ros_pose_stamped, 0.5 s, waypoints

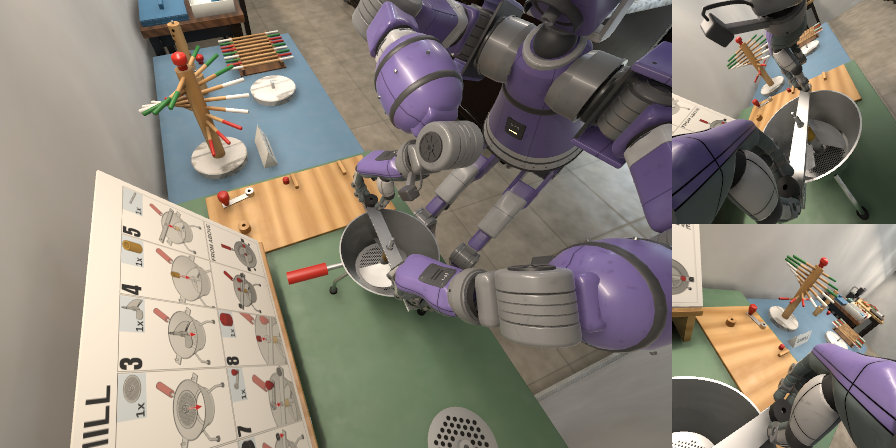R 519 -42 958, 0 0 -100, 14 -99 0, 23, tips 15 27 124, 24 64 126, 6 65 126, -10 43 56. L 601 157 959, 0 0 -100, -13 99 0, 24, tips 15 -26 125, 24 -65 125, 6 -65 126, -10 -43 55. Base. Camera 823 220 1448, -35 -44 -83, -78 63 0
right_pose: {position: {x: 0.5186, y: -0.0416, z: 0.9581}, orientation: {x: -0.998, y: -0.070, z: -0.001, w: 0.001}}
right_gripper: {position: 0.0234}
right_thumb: {thumb_x: 0.0154, thumb_y: 0.0266, thumb_z: 0.1240}
right_index: {index_x: 0.0236, index_y: 0.0644, index_z: 0.1256}
right_middle: {middle_x: 0.0060, middle_y: 0.0654, middle_z: 0.1256}
right_ring: {ring_x: -0.0099, ring_y: 0.0425, ring_z: 0.0559}
left_pose: {position: {x: 0.6013, y: 0.1568, z: 0.9589}, orientation: {x: 0.066, y: -0.998, z: -0.001, w: 0.001}}
left_gripper: {position: 0.0240}
left_thumb: {thumb_x: 0.0151, thumb_y: -0.0262, thumb_z: 0.1246}
left_index: {index_x: 0.0238, index_y: -0.0654, index_z: 0.1250}
left_middle: {middle_x: 0.0060, middle_y: -0.0651, middle_z: 0.1256}
left_ring: {ring_x: -0.0099, ring_y: -0.0430, ring_z: 0.0555}
base: {forward: 0.0000, left: 0.0000, turn_left: 0.000}

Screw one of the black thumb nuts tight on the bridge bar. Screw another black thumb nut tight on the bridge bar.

right_pose: {position: {x: 0.5183, y: -0.0414, z: 0.9587}, orientation: {x: -0.858, y: -0.514, z: -0.002, w: 0.004}}
right_gripper: {position: 0.0293}
right_thumb: {thumb_x: 0.0154, thumb_y: 0.0236, thumb_z: 0.1235}
right_index: {index_x: 0.0234, index_y: 0.0691, index_z: 0.1256}
right_middle: {middle_x: 0.0061, middle_y: 0.0694, middle_z: 0.1257}
right_ring: {ring_x: -0.0098, ring_y: 0.0422, ring_z: 0.0564}
left_pose: {position: {x: 0.6003, y: 0.1566, z: 0.9590}, orientation: {x: 0.517, y: -0.856, z: 0.000, w: 0.000}}
left_gripper: {position: 0.0298}
left_thumb: {thumb_x: 0.0151, thumb_y: -0.0237, thumb_z: 0.1246}
left_index: {index_x: 0.0237, index_y: -0.0682, index_z: 0.1250}
left_middle: {middle_x: 0.0060, middle_y: -0.0694, middle_z: 0.1256}
left_ring: {ring_x: -0.0099, ring_y: -0.0420, ring_z: 0.0600}
